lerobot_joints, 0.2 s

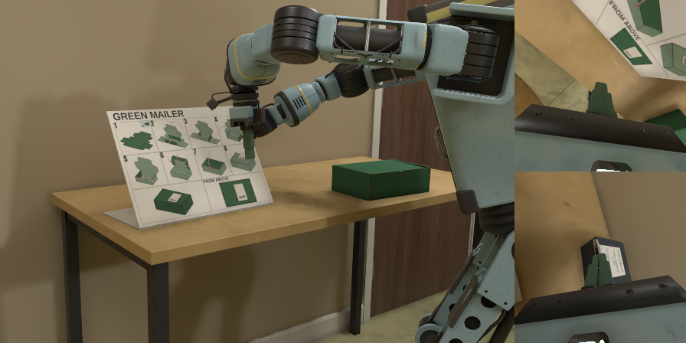R joints 100 15 -117 52 25 -26 29, 780 -154 104, 85 10 -51, 50 -42 76, 0. L joints 116 21 -109 78 105 -80 53, 536 119 161, -11 1 -99, -1 -100 -1, 0. Torso joints 468. Base. Camera 53 1453 379, 32 -93 -18, -94 -33 1
{"right_j1.pos": 100.0, "right_j2.pos": 15.3, "right_j3.pos": -116.5, "right_j4.pos": 52.5, "right_j5.pos": 25.5, "right_j6.pos": -25.7, "right_j7.pos": 29.2, "right_grip.pos": 0, "left_j1.pos": 115.5, "left_j2.pos": 20.7, "left_j3.pos": -108.9, "left_j4.pos": 77.6, "left_j5.pos": 105.2, "left_j6.pos": -79.8, "left_j7.pos": 53.1, "left_grip.pos": 0, "t1.pos": 468.5, "forward.pos": 0.0, "left.pos": 0.0, "turn_left.pos": 0.0}

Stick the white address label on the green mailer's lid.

{"right_j1.pos": 103.7, "right_j2.pos": 16.3, "right_j3.pos": -118.0, "right_j4.pos": 54.1, "right_j5.pos": 31.7, "right_j6.pos": -25.5, "right_j7.pos": 25.0, "right_grip.pos": 0, "left_j1.pos": 115.6, "left_j2.pos": 20.8, "left_j3.pos": -108.9, "left_j4.pos": 77.8, "left_j5.pos": 105.2, "left_j6.pos": -79.8, "left_j7.pos": 53.2, "left_grip.pos": 0, "t1.pos": 468.8, "forward.pos": 0.2, "left.pos": -0.1, "turn_left.pos": 0.0}
